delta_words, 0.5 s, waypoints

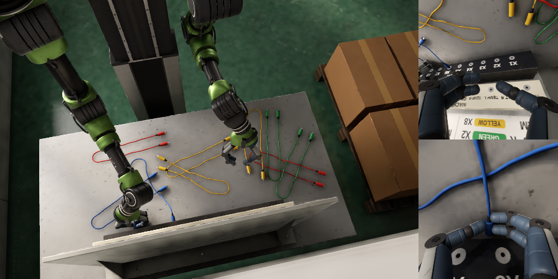R -286 1301 171, 7 97 -21, 96 0 29, 5, tips 0 -10 128, 12 12 129, -12 12 131. L 107 1091 353, -8 85 -52, 99 0 -15, 24, tips 0 21 129, 12 -20 131, -12 -20 131. Base. Camera 2153, 0 93 38, 100 0 0

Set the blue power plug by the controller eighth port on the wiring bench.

R left 61 up 35 away 22 tipaway 0 close 5t500511493i500492496m500489494 L right 0 open 1t500500500i500500500m500500500
